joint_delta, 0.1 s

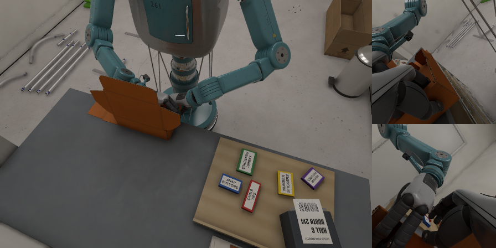R joints 44 10 -57 82 83 -30 -54, 475 145 861, 19 59 -79, 13 78 61, 25, tips 15 29 123, 21 69 125, 4 69 125. L joints 32 40 -40 105 76 -66 -54, 414 133 798, 7 -9 -99, -3 100 -10, 3, tips 15 -38 124, 21 -56 124, 3 -57 124. Torso joints 288. Base. Camera 855 351 1499, -49 -20 -85, -34 94 -3

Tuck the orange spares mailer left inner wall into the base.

R493495502480519500468505t500495501i500500500m500499500 L500500500499501500498497t504465481i498524487m502512494 B500500500
